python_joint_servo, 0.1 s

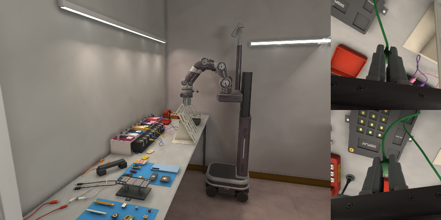R joints -39 39 23 75 0 42 11, 426 105 1016, 1 0 -100, -47 88 0, 14. L joints 6 14 48 80 1 38 17, 448 227 1030, 0 -1 -100, -40 92 -1, 10. Torso joints 828. Base. Camera -17 2319 1408, 30 -93 -20, -95 -30 -1
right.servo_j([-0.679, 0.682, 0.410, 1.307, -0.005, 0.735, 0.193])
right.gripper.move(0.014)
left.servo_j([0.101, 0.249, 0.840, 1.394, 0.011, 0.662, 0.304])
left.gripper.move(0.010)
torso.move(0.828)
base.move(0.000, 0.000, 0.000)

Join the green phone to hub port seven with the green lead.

right.servo_j([-0.670, 0.747, 0.390, 1.244, -0.009, 0.751, 0.410])
right.gripper.move(0.000)
left.servo_j([0.105, 0.356, 0.815, 1.303, 0.005, 0.667, 0.109])
left.gripper.move(0.000)
